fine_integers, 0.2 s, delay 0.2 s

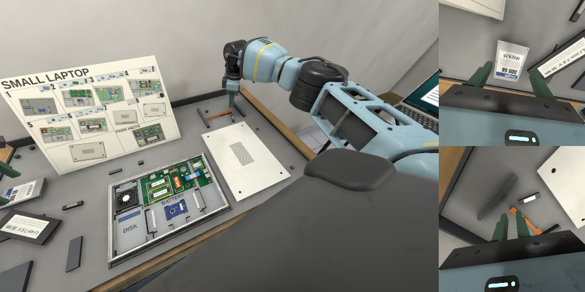R 671 -405 66, 2 2 -100, -77 64 0, 18. L 665 365 72, 0 1 -100, -99 12 0, 80. Base. Head -32 50. Camera 190 -41 476, 55 -34 -77, -53 -85 0
67139,-40459,6621,-13193,28257,161,1796,66500,36480,7229,-20763,23479,112,8026,0,0,0,-5568,8717

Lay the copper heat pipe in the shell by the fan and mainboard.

67425,-38277,6826,-1260,31027,600,1796,66505,36455,7252,-20763,23478,112,8026,1,-1,-1,-5565,8717
